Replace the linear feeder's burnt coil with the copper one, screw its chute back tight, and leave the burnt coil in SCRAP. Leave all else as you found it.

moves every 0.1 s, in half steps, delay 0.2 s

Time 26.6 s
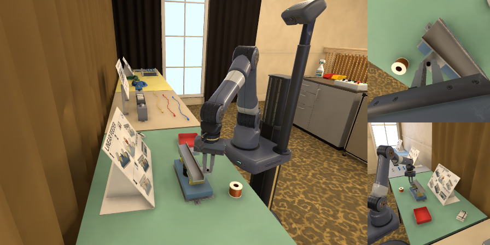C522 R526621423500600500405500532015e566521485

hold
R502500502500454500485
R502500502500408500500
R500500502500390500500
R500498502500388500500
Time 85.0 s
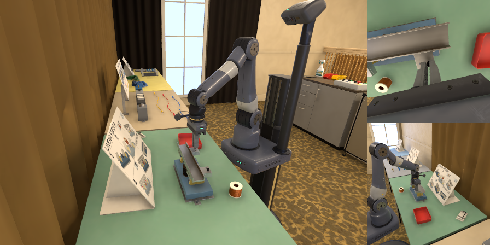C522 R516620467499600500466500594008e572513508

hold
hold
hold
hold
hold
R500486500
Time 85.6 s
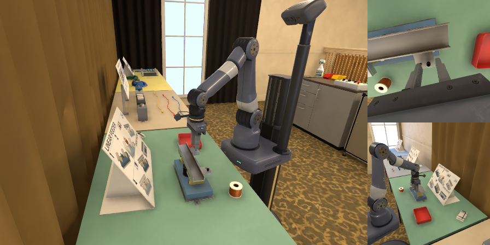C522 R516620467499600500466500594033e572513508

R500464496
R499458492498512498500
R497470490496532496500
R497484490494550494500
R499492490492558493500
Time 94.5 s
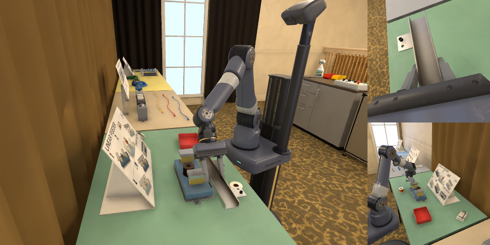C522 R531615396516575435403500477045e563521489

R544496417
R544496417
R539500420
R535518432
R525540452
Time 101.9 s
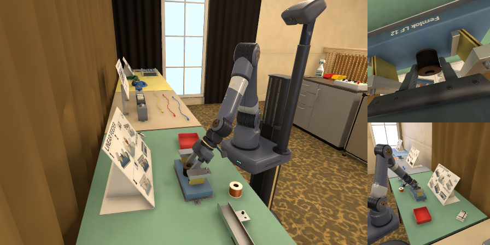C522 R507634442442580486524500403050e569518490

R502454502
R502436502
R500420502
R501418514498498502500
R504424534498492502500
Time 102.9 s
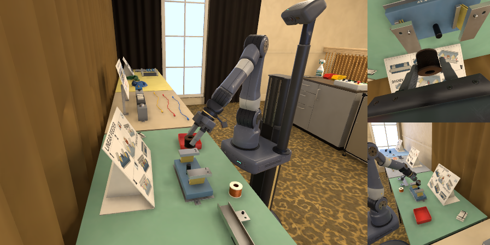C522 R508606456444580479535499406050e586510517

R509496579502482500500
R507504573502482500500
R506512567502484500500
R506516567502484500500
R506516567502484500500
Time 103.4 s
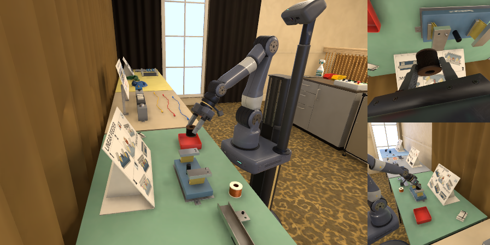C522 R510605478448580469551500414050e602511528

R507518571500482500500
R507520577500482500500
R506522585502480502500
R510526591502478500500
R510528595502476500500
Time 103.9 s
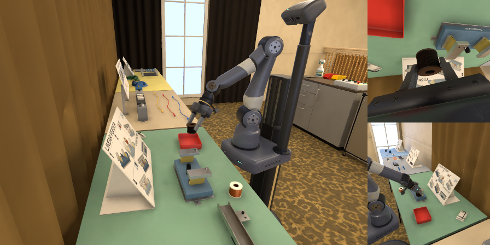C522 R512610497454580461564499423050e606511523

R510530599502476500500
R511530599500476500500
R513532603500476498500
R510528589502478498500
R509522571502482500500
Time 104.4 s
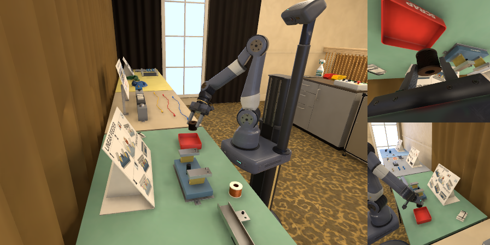C522 R515617523463579452579500438050e590510523

R507514543502488500500
R503506518
hold
hold
hold
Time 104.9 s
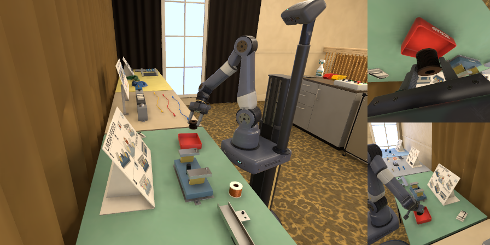C522 R516621536468580449585500447050e578511532

hold
hold
R500500498
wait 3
R495504492
R489514479
R482524469
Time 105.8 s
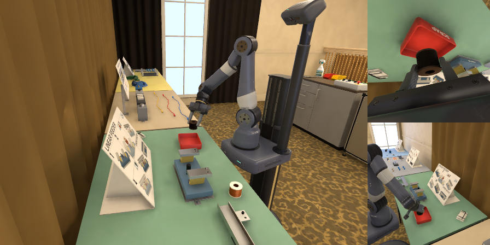C522 R516622535468580449585500448050e578511532

R479528460
R478534462
R482538469
R489538479
R497538490
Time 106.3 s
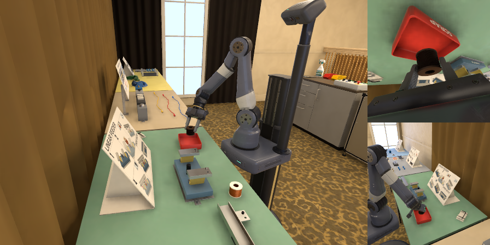C522 R511629527468580449585500448050e571513533

R500536498
R500532500
R500524500
R502516500
R502508500
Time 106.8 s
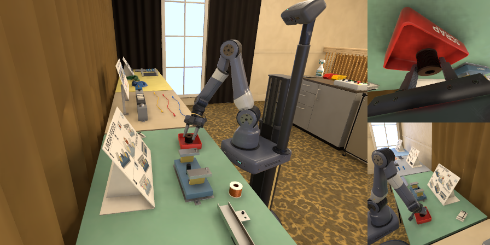C522 R510639524468580449585500448050e561516538

R500506500
hold
hold
R500508500502500500520
hold
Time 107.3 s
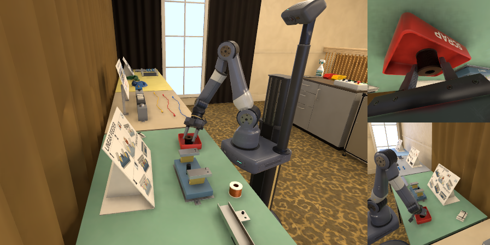C522 R510641524468580448585500448050e558517539

hold
R502498500
R502496500
R500482500
R500466498
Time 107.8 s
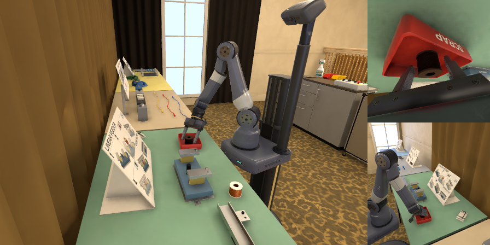C522 R510642524468580449585500448070e558518539

R504444494
R507430486
R514432467500494498500
R524444445500488498500
R533460426502484500500
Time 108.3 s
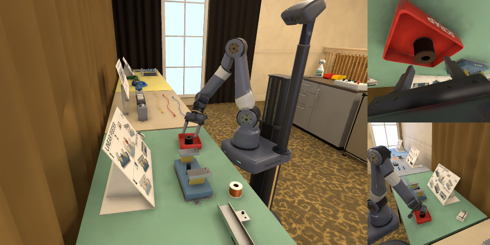C522 R510631523468580449585501447070e569513533

R540474412502480500500
R542482405502478498500
R544488405502478498500
R544492405502480500500
R542494405502480500500
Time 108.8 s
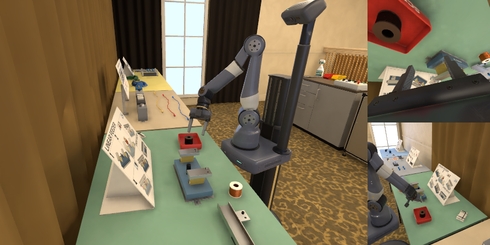C522 R520621503477582447592501461070e587510523

R542496405500480498500
R542498405500480498500
R542500405502480500500
R545500403502478500500
R542502405500480498500
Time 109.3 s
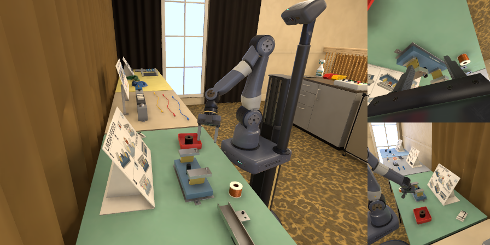C522 R532620477488583446598501479070e595510523

R542506405500480498500
R542510405502480498500
R544514405502478498500
R545516403500478500500
R540516410500480500500
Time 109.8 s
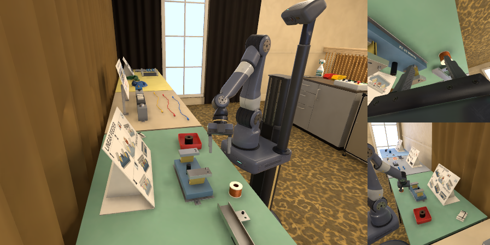C522 R544621452498585447600501497070e589510520

R533512426502484498500
R524510445500488498500
R512504473
R505502490
R500498500
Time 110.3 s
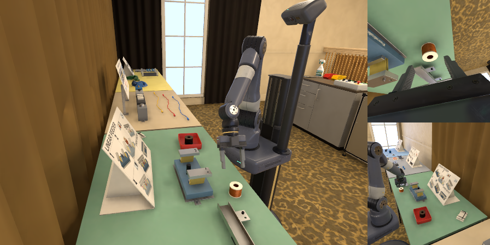C522 R554625431507586449599500514070e581512507

R500500502500500500500
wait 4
R498498502
R498498504
hold
hold
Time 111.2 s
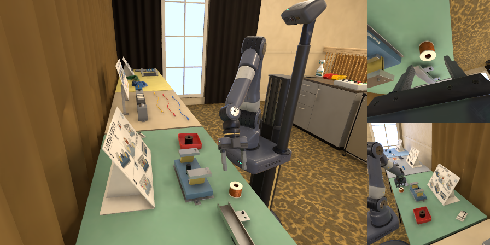C522 R554625430508586449599500514070e580512506

hold
R500506494
R501514484
R502522474
R504526468
R504530468
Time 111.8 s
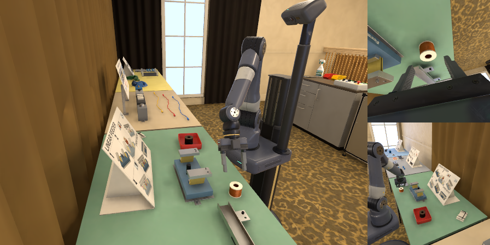C522 R554627428508586449599500514070e579512504

R502532472
R501534482
R501534490
R500532496
R500530500
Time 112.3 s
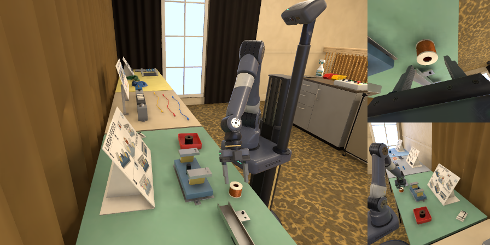C522 R555635420508586449599500514070e574516493

R500524502
R500516502
hold
R500502502
hold
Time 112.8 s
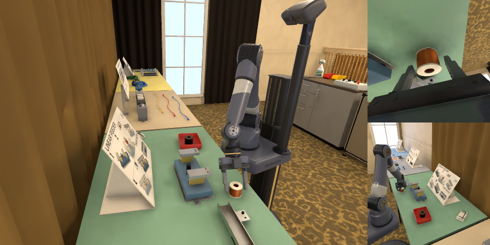C522 R555643420507586449599500514070e571519487

hold
R500498502500500500460
R500498502500500500460
R500498502500500500460
R500498502500500500460
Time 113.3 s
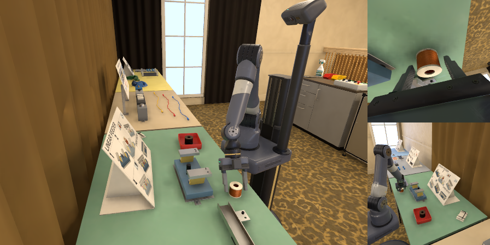C522 R555643420507586449599500514065e571519486

R500498502500500500490
R500498502500500500490
R500496502498500500490
R500482502
R500464502500500500500
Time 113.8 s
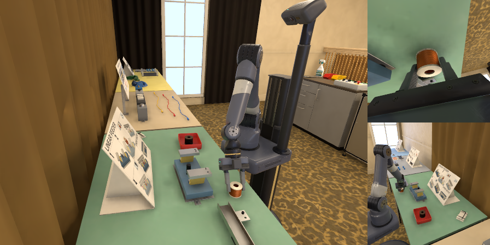C522 R555643420507586449599500514049e571519486

R496440504
R492424505
R483426509500510500500
R477438513500520500500
R477456511498528500500
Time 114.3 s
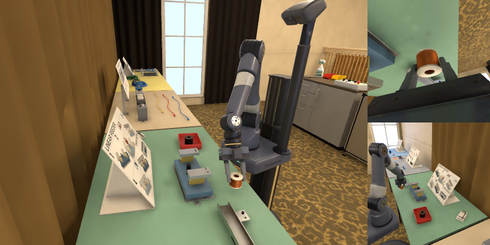C522 R554630420507586449599500514049e575515495

R475464508498534500500
R473466510500536500500
R467462514500538500500
R465462518500538500500
R463464518500536500500
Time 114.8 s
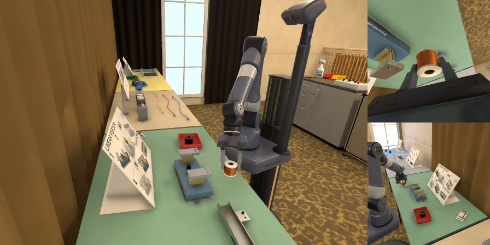C522 R547619423492586449599500485049e582512506

R461468519500536500500
R459472521498538500500
R459474521498538500500
R459474521500536500500
R456478523500536500500
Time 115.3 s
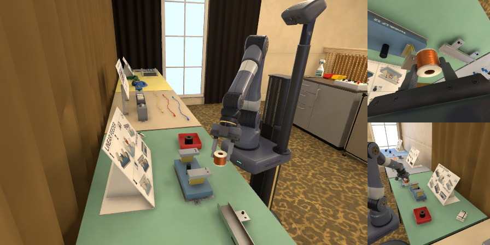C522 R536611427476586455588500452049e585510512

R454480523500538502500
R454484523500538502500
R456488523500536500500
R456496525500536500500
R456502525500536500500
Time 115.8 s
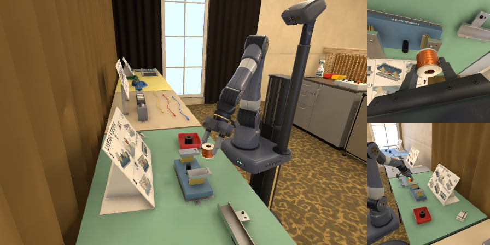C522 R524606433461586466566500425049e585510513

R456506525498536500500
R456510525498538500500
R464514522500536500500
R471516518500534500500
R475528514500524502500
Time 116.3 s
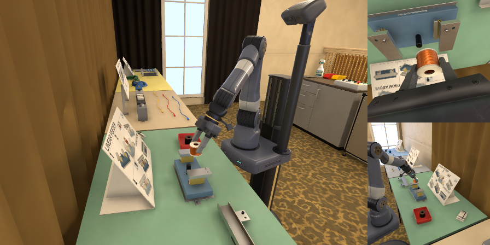C522 R512608439453586481537499407049e582511509

R479544513500512502500
R489542509500504500500
R498530504
R502512502
hold
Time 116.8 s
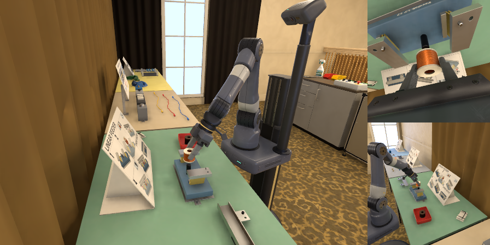C522 R507617442450586488523500403049e576513502

hold
hold
R500502502
R500508502
R500514500
R500518500
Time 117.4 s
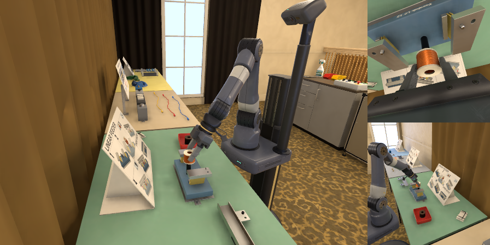C522 R507619442450586488523500403049e575514500

R502516502
R502514502
R500516502
R502520502
R502524502
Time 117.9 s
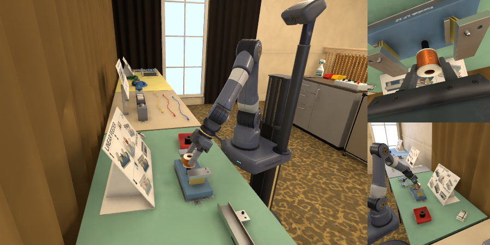C522 R507623442450586488523500403049e573515498

R502526502
R502528502
R502526502
R502520502
R502512502
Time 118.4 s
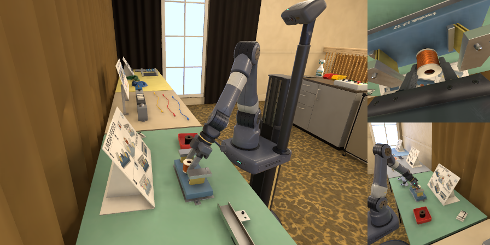C522 R507631442450586488523500403049e570517493

R502508502
R502504502
R502502502
hold
hold
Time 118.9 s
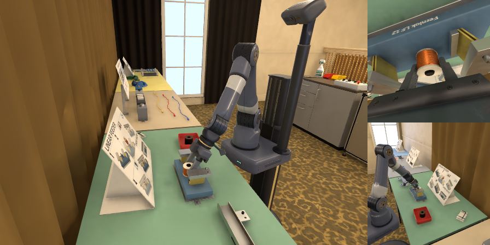C522 R507634442450586488523500403049e568518491

R502504502500500500515
hold
hold
hold
R500490502
R500476502
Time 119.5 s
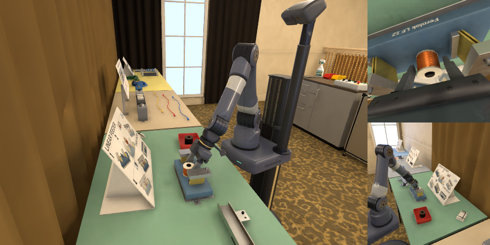C522 R507635442450586488523500403064e567519491

R502458500
R502440496
R507432486498500498500
R516432473496502498500
R521446461489512491500
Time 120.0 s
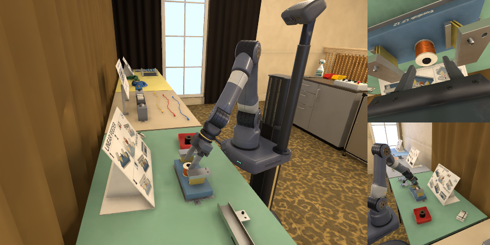C522 R507625441450586488523500403064e571516495

R523464455477526478500
R530476446468534470500
R537480430466538466500
R541484421468538466500
R544490417470536466500
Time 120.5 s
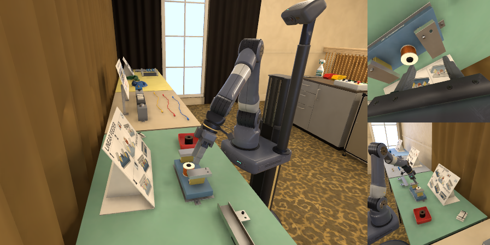C522 R514614428462590481501479402064e575514499

R546498413470538464500
R544504415470538464500
R544510415472538462500
R544514413473538460500
R544518413475538460500
